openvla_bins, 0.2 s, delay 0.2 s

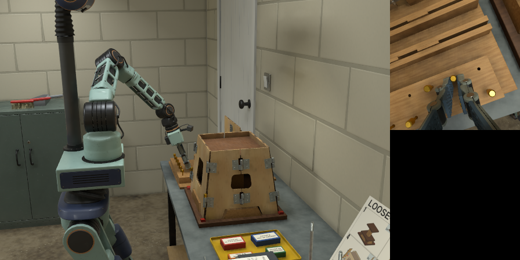R -36 163 2050, 36 90 26, 8 25 -97, 11. Base. Camera 742, -2 -97 -25

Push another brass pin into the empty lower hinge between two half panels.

127 104 116 126 122 130 1 128 128 128
